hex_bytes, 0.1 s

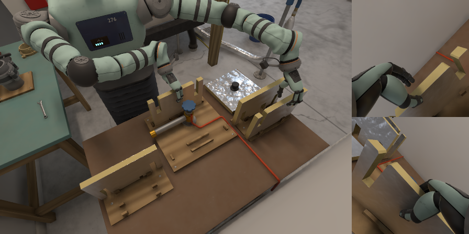R -31 594 528, 4 100 -8, 50 -8 -86, 17, tips 12 24 105, 18 54 106, 3 54 106. L 375 539 446, 0 100 0, -49 0 87, 32, tips 12 -17 105, 18 -62 106, 4 -62 105. Base. Camera 725, -5 81 58, 100 6 0

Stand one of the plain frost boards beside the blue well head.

800800800800800800C0F800800800800800800800800800806803895800800800A997F484280D8007E180D8007F680D800800800
